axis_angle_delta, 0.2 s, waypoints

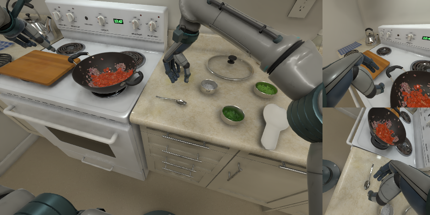R 540 68 132, -18 -39 -91, 37 83 -42, 40, tips 15 20 122, 21 75 123, 4 75 123, -12 75 120, -27 77 107. L 514 551 204, 43 -17 -89, -45 -89 -5, 41, tips 15 -20 121, 23 -76 123, 6 -76 122, -9 -32 78, -19 -33 70. Camera 126 21 445, 64 17 -75, 26 -96 0

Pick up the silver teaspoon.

right position: 1.0 0.3 -1.5; rotation: -0.48 0.16 0.86 8.3; gripper: 4.0; thumb: 0.0 0.0 0.0; index: 0.0 0.0 0.0; middle: 0.0 0.0 0.0; ring: 0.0 0.0 0.0; little: 0.0 -0.1 0.1
left position: 2.6 1.8 -1.0; rotation: -0.35 -0.48 0.80 8.0; gripper: 4.5; thumb: 0.0 0.3 0.0; index: 0.0 -0.1 0.0; middle: 0.0 -0.2 0.0; ring: 0.0 0.0 0.0; little: 0.0 0.0 0.1
